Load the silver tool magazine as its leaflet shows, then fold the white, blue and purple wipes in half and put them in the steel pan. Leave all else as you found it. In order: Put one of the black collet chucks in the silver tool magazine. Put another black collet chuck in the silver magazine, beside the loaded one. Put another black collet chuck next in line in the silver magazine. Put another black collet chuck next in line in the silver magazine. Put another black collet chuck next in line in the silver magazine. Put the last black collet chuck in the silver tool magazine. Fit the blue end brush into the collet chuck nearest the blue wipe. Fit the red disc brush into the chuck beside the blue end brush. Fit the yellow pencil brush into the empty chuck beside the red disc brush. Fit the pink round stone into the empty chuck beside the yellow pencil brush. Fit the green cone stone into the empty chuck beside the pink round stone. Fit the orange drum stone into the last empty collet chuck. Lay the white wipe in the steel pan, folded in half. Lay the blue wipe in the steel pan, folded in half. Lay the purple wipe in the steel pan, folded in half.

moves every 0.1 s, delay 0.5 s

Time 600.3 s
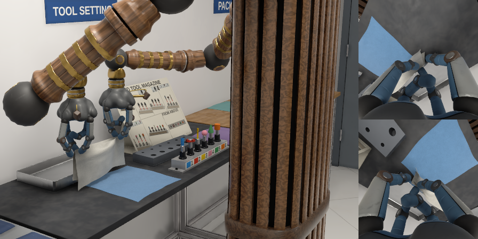C514 R444621692500600499445500416000t500461679i510500677m500474613r491500677e538555737 L416622649500600500445500416000t500540679i509499676m500526613r489500678e408560545

hold
hold
hold
hold
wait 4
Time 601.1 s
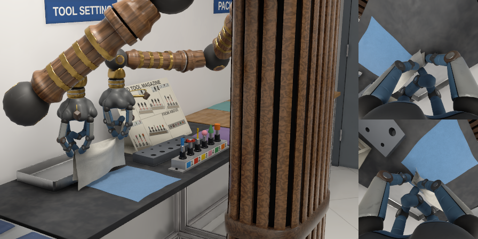C514 R444621692500600499445500416000t500461679i510500677m500474613r491500677e538555737 L416622649500600500445500416000t500540679i509499676m500526613r489500678e408560545

hold
hold
hold
hold
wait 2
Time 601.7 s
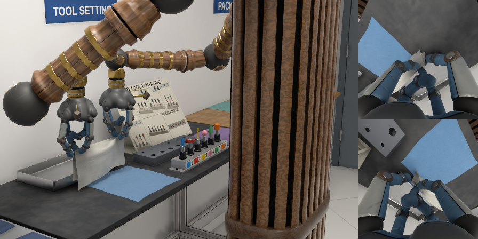C514 R444621692500600500445500416000t500461679i510500677m500474613r491500677e538555737 L416622649500600500445500416000t500540679i509499676m500526613r490500678e408560545

hold
hold
hold
hold
